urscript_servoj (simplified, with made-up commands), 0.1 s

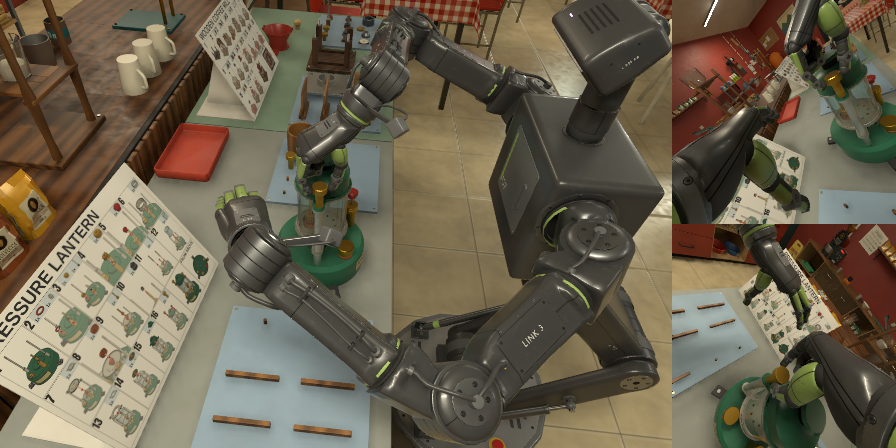R joints 111 13 -85 96 78 -79 61, 469 77 272, 2 -1 -100, 90 43 2, 18, tips 16 24 124, 15 68 125, 6 45 69, -10 42 62, -22 41 56. L joints 78 49 -54 79 115 -69 -41, 563 189 244, 13 -35 -93, -36 85 -38, 96, tips 15 24 116, 21 -118 117, 4 -118 118, -12 -119 114, -28 -114 95. Torso joints 338. Base. Camera 411 702 808, 3 -71 -71, -99 -9 5
right: servoj([1.9370, 0.2197, -1.4782, 1.6690, 1.3631, -1.3752, 1.0631])
right: rq_move(207)
right: set_thumb([0.016, 0.024, 0.124])
right: set_index([0.015, 0.068, 0.125])
right: set_middle([0.006, 0.045, 0.069])
right: set_ring([-0.010, 0.042, 0.062])
right: set_little([-0.022, 0.041, 0.056])
left: servoj([1.3599, 0.8498, -0.9494, 1.3806, 2.0070, -1.1994, -0.7164])
left: rq_move(0)
left: set_thumb([0.015, 0.024, 0.116])
left: set_index([0.021, -0.118, 0.117])
left: set_middle([0.004, -0.118, 0.118])
left: set_ring([-0.012, -0.119, 0.114])
left: set_little([-0.028, -0.114, 0.095])
set_torso([0.338])
set_base([0.000, 0.000, 0.0000])

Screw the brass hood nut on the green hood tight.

right: servoj([1.9365, 0.2210, -1.4787, 1.6698, 1.3625, -1.3754, 1.0632])
right: rq_move(213)
right: set_thumb([0.002, 0.026, 0.124])
right: set_index([0.028, 0.065, 0.125])
right: set_little([-0.021, 0.041, 0.055])
left: servoj([1.3603, 0.8487, -0.9500, 1.3802, 2.0064, -1.1992, -0.7158])
left: set_thumb([0.016, 0.024, 0.116])
left: set_index([0.021, -0.118, 0.116])
left: set_little([-0.028, -0.116, 0.093])
